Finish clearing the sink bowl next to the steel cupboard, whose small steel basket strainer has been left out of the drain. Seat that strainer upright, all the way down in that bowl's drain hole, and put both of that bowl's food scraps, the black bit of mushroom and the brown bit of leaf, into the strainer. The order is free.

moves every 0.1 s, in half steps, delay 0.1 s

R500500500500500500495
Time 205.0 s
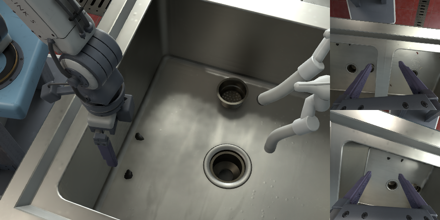C560 R470687340500600500517500599080e429567363 L501675435500600500517500599080e446567457

R512508511499502498500
R530522530499506498493
R554540551499510496500
R574556572498512494493
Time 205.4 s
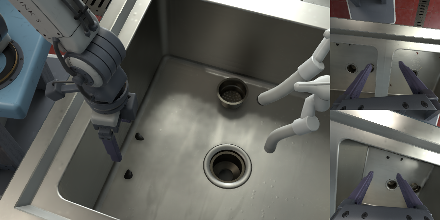C560 R473689343501600500519500598068e432568363 L501675435500600500517500599080e446567457

R587564584497514492500
R593568590497516492493
R594570594497518491500
R594572594499518490492
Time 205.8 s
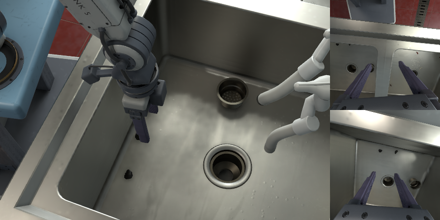C560 R487699356504600497527501596054e446573366 L501675435500600500517500599080e446567457

R597572595499518490500
R596572593499518492493
R596572593499516492500
R596572593499516490493
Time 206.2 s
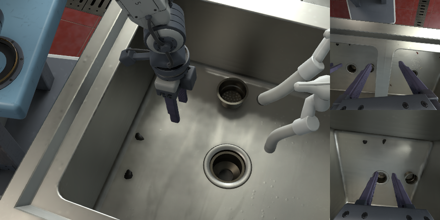C560 R501710370508600496536501593039e461582373 L501675435500600500517500599080e446567457

R594572594499516490500
R597572595497518491493
R594570592497518492500
R591568589497516492497
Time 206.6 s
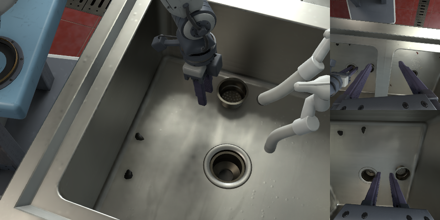C560 R516721384511599493544501590025e473594383 L501675435500600500517500599080e446567457

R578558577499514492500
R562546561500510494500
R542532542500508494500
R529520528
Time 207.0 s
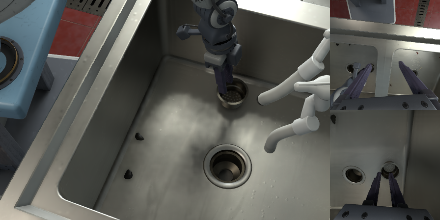C560 R527729394514599492550500587022e479605390 L501675435500600500517500599080e446567457

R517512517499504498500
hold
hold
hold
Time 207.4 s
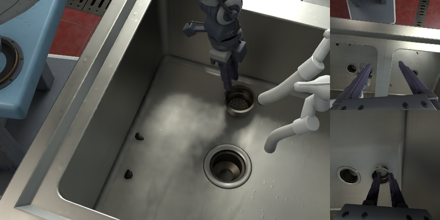C560 R529731396515599491551500586022e480607392 L501675435500600500517500599080e446567457

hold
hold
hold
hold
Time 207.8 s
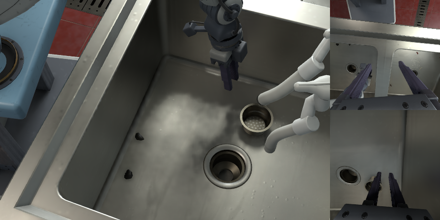C560 R529731396515599491551500586022e480607392 L501675435500600500517500599080e446567457

R514504478
R528510458
R540516439
R545518434
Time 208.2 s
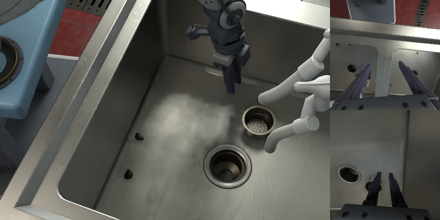C560 R532732392514599491551500586022e481609389 L501675435500600500517500599080e446567457

R540516439
R532512453
R520508467
R512504481
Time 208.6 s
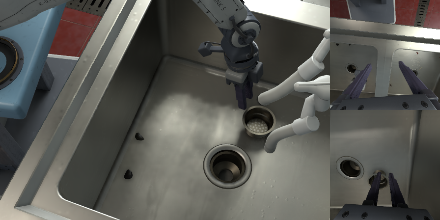C560 R537734384514599491551500586022e484613384 L501675435500600500517500599080e446567457

R509502488
R504500494
hold
hold
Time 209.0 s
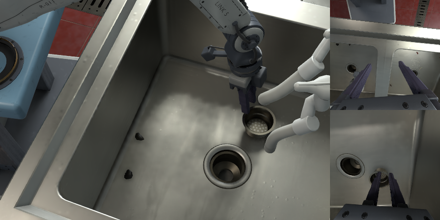C560 R538734382515599491551500586022e484613383 L501675435500600500517500599080e446567457

hold
R511500483
R522500467
R528500458
R525500464
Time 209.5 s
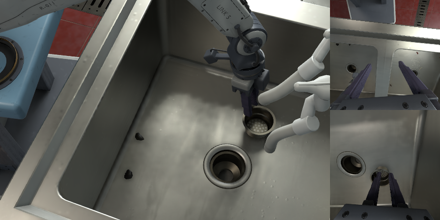C560 R540734379515599491551500586022e485614381 L501675435500600500517500599080e446567457

R520500472
R512500481
R509500488
hold
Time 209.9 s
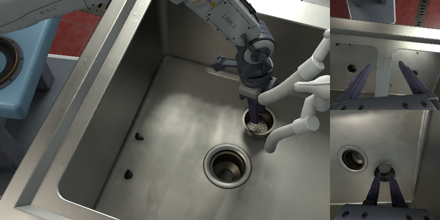C560 R543734375515599491551500586022e486616378 L501675435500600500517500599080e446567457

hold
hold
R501516497
R503530497
R503538497
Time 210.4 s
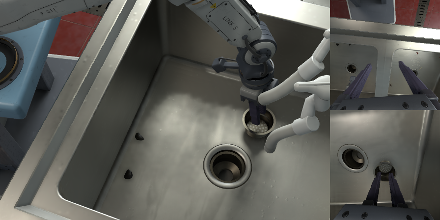C560 R543735375515599491551500586022e487617378 L501675435500600500517500599080e446567457

R504534499
R502526499
R502518499
hold
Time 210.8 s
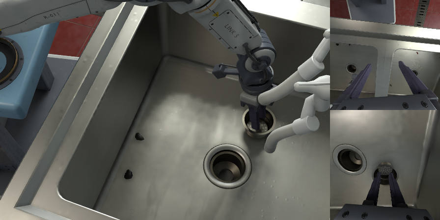C560 R544740374515599491551500586022e488621378 L501675435500600500517500599080e446567457

R500504500500500500513
hold
hold
hold
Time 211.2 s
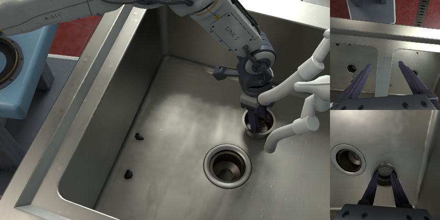C560 R544741374515599491551500586033e488622378 L501675435500600500517500599080e446567457

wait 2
R495476498
R487456492
R458452472
R430466452
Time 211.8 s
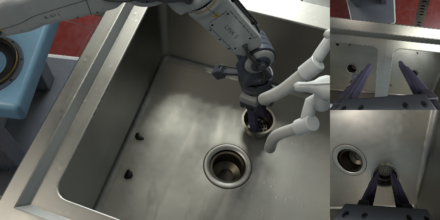C560 R543738374515599491551500586033e486617377 L501675435500600500517500599080e446567457

R411484427
R409496409
R424502399
R444506401
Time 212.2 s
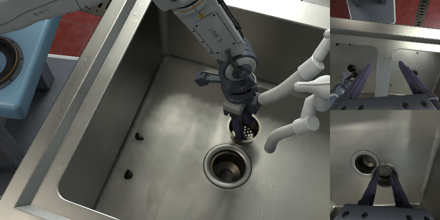C560 R530735363515598491551500586033e483609369 L501675435500600500517500599080e446567457

R467514423500500500500
R480522450
R491524474
R496520489
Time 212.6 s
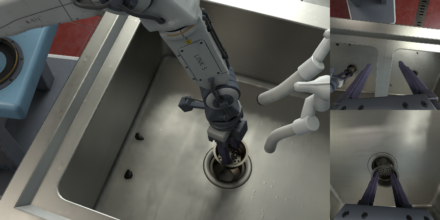C560 R525737352515598491551500586033e482609362 L501675435500600500517500599080e446567457

hold
hold
R500502500
hold
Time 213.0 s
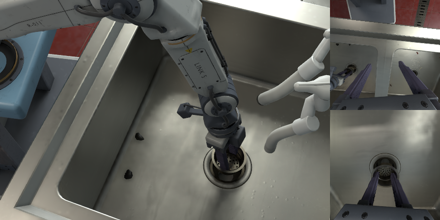C560 R525739351515598491551500586033e483611362 L501675435500600500517500599080e446567457

hold
hold
R500518500
R500536500
R500554500
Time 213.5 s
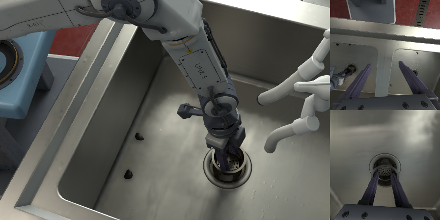C560 R525741351515598491551500586033e484612362 L501675435500600500517500599080e446567457

R502560499
R502558499
R502552499
R499540498
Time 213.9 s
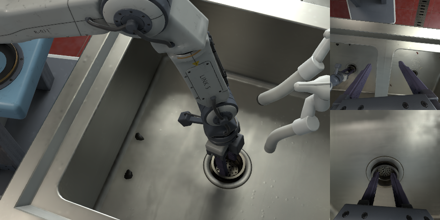C560 R525750351515599491551500586033e487620361 L501675435500600500517500599080e446567457

R499528498
R500516500
R500508500
hold
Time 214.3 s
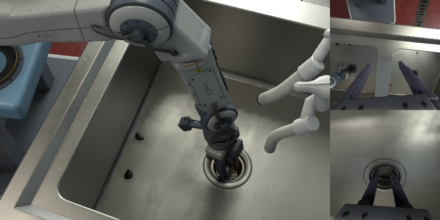C560 R525753351515598491551500586033e488623361 L501675435500600500517500599080e446567457

hold
hold
R500504500500500500490
R500504500500500500490
hold
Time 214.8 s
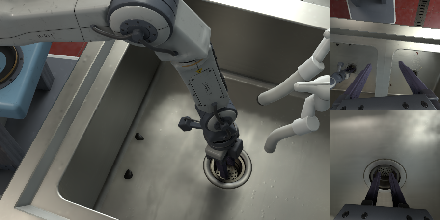C560 R525754351515598491551500586023e488623361 L501675435500600500517500599080e446567457

hold
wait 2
R500470500
R496440499501500502503
R480412498504500505500
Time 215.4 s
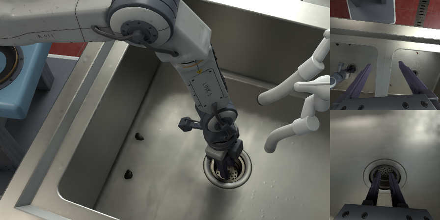C560 R525752351515598491551500586023e487621361 L501675435500600500517500599080e446567457

R457406498508502510500
R416430496514502521500
R382460495519504531500
R356488493524506538500
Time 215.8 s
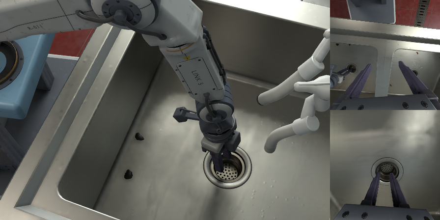C560 R518740350509599495552500585026e481609359 L501675435500600500517500599080e446567457

R343500494527506541504
R339504493529506541500
R336506492530506543506
R340506492527506541500
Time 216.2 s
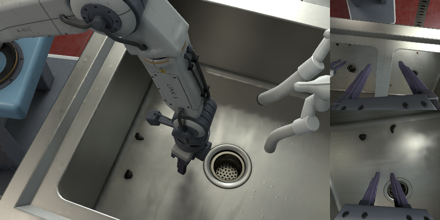C560 R494739349488599508555499584034e478607350 L501675435500600500517500599080e446567457

R349504493527506539508
R377502494520506533500
R407500494515504524500
R437500497510502518500
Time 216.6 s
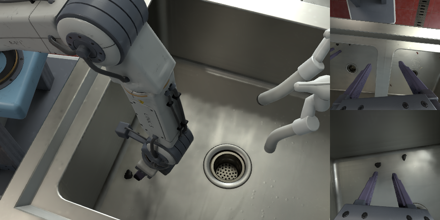C560 R473740348470593522558499582042e476610341 L501675435500600500517500599080e446567457

R461500499
hold
R489500500501500504500
R496500499
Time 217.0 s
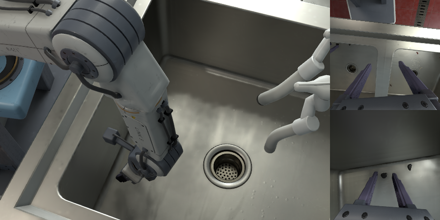C560 R466740347465590525558500581042e475611339 L501675435500600500517500599080e446567457

hold
hold
R498516501500500500495
R497530503500500500492
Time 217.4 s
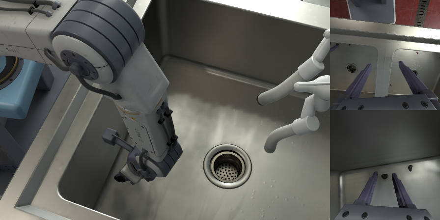C560 R466740347464590525558500581041e475611338 L501675435500600500517500599080e446567457

R495538504
R495534504
R494526502
R496518501
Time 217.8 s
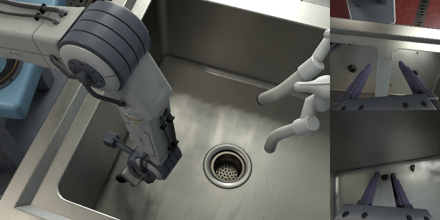C560 R465745348464590526558500581034e477616337 L501675435500600500517500599080e446567457

hold
hold
hold
R500502500500500500497
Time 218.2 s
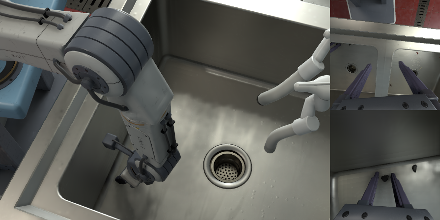C560 R465747348464590526558500581034e477617337 L501675435500600500517500599080e446567457

hold
R500502500500500500497
hold
R500502500500500500497
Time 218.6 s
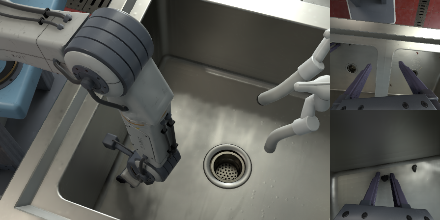C560 R465747348464590526558500581028e477617337 L501675435500600500517500599080e446567457

hold
R500502500500500500497
hold
R500502500500500500497
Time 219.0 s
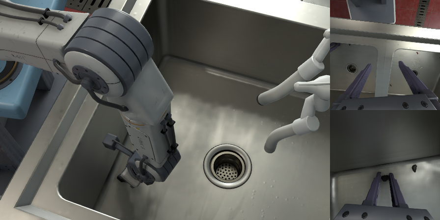C560 R465747348464590526558500581023e477617337 L501675435500600500517500599080e446567457

hold
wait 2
R505474496499500498497
R519448493497500497496
R553438494492498488509
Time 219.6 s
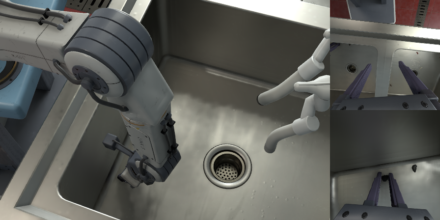C560 R465746348464590526558500581020e476615338 L501675435500600500517500599080e446567457

R589446501486496479509
R623466506481494471500
R645482509477494464500
R656492511475494460500
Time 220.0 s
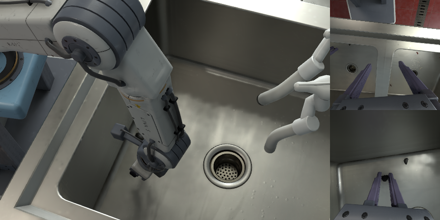C560 R478738347473595518557500583020e476607346 L501675435500600500517500599080e446567457

R661496512472494457500
R661498513472494457500
R661498513472494457500
R653508512475494460500
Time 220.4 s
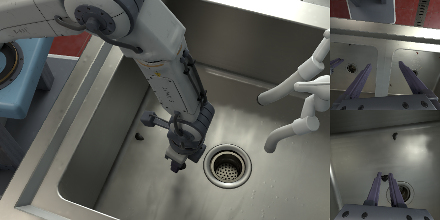C560 R502737349494600504554500584020e479606355 L501675435500600500517500599080e446567457

R636520512479494463500
R601542511484496472500
R567560508
R534576505494498489500
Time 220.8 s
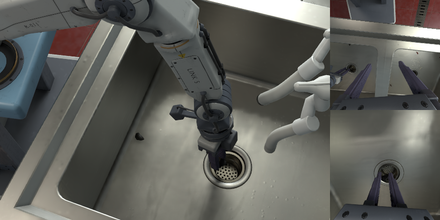C560 R522741350512599492552501586020e484613361 L501675435500600500517500599080e446567457

R513582502
R504576501
R502562499
R500544500
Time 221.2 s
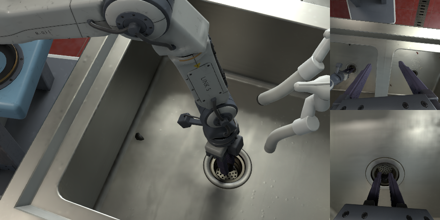C560 R525753351515598491551500586020e488623361 L501675435500600500517500599080e446567457

R500530500
hold
R500508500
hold
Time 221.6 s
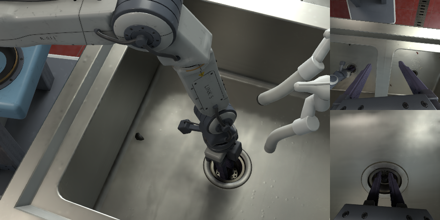C560 R525757351515598491551500586020e489626361 L501675435500600500517500599080e446567457

hold
hold
hold
R500500500500500500510
R500500500500500500505
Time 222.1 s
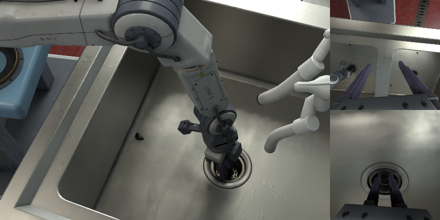C560 R525758351515598491551500586020e489627361 L501675435500600500517500599080e446567457

hold
hold
hold
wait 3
R500472500
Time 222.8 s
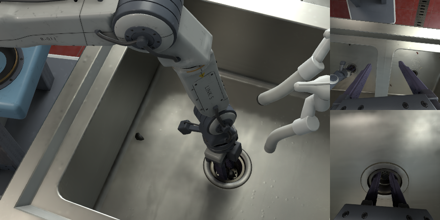C560 R525758351515598491551500586025e489627361 L501675435500600500517500599080e446567457

R500444500
R498414501
R491400503503500503500
R462410513507498513500
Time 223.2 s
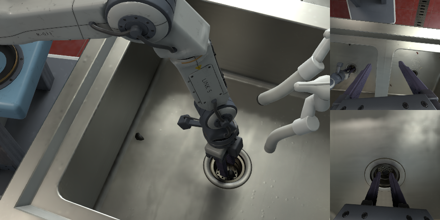C560 R524748351515598491551500586025e486618361 L501675435500600500517500599080e446567457

R429430527512498523500
R396460541518496532500
R377482549522494539503
R366496553523494543500
